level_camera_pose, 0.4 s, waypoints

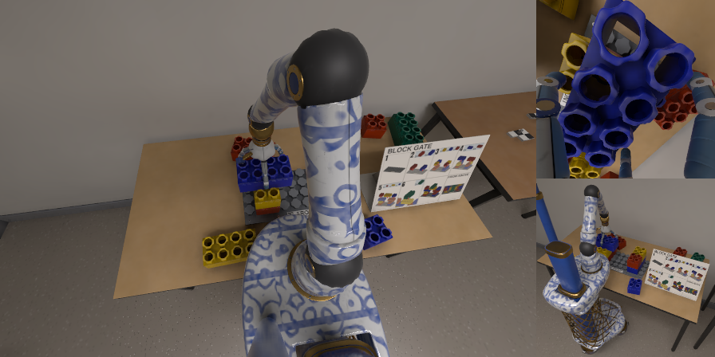R -21 657 438, -1 100 2, -16 -2 99, 142, tips 0 -92 141, 80 46 141, -80 46 141. Base. Head -8 60. Camera 859, 0 87 50, 100 0 0
R495664360499600502484498599142t500500500i500500500m500500500 B500500500 E500500

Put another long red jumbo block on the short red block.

R493650368499600501490499599142
